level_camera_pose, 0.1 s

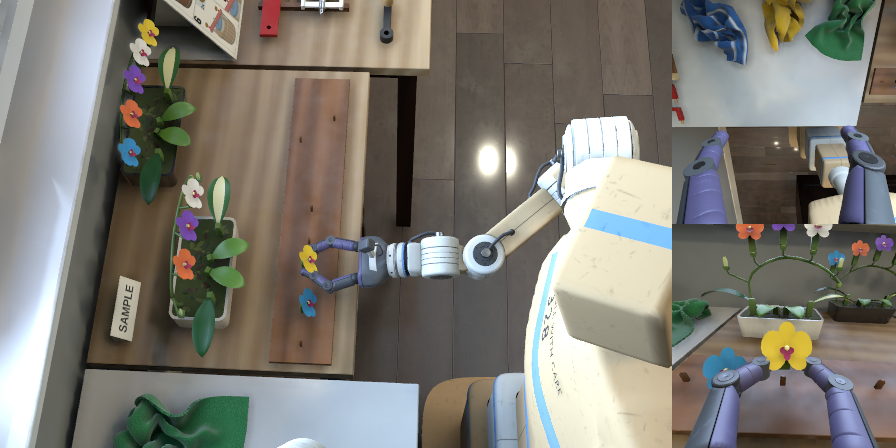R -128 1605 685, -98 21 6, 6 0 100, 8, tips 0 -12 145, 0 13 146. L -126 1275 143, 0 100 0, 3 0 100, 126, tips 0 75 146, 0 -74 147. Base. Camera 1664, -5 90 43, 100 5 0
R468901421402521506506500600008t500500500i500500500 L468819286500600500503500600126t500500500i500500500 B500500500

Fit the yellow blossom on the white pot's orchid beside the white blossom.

R468900421402521505506500600000t500511495i500483492
